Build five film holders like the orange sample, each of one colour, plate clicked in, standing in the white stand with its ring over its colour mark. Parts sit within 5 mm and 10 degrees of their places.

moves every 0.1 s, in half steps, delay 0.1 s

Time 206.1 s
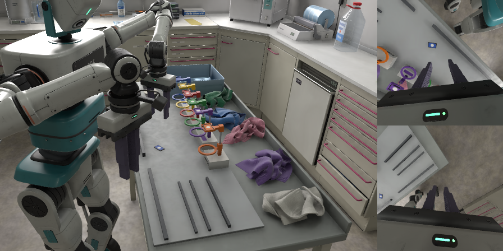C529 R467623407500600500449500414024e403577374 L474654536501600504415499552053e473567608

L506582436495534501500e547540433
L505564461495516501500e527534458
L504540481
L503520495
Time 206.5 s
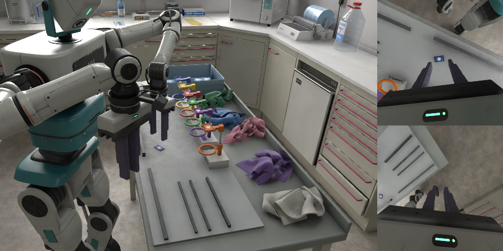C529 R467623407500600500449500414024e403577374 L475669525500600501429499570053e483574594

L501510498
hold
hold
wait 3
L498514499
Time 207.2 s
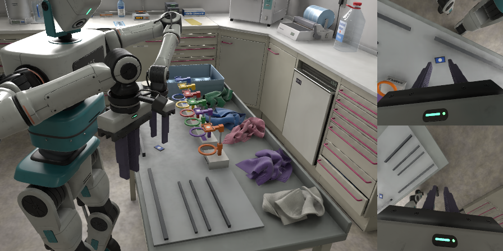C529 R467623407500600500449500414024e403577374 L475671524500600500429500570053e483575594

L498530499
L500540500
L500538500
L500530500
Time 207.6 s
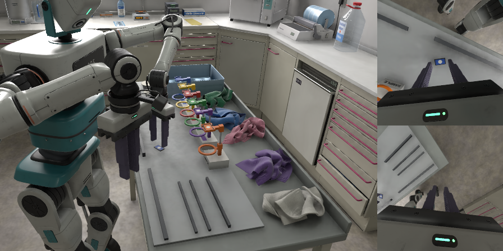C529 R467623407500600500449500414024e403577374 L475676524500600500429500570053e485578592

L500518500
L500510500
hold
hold
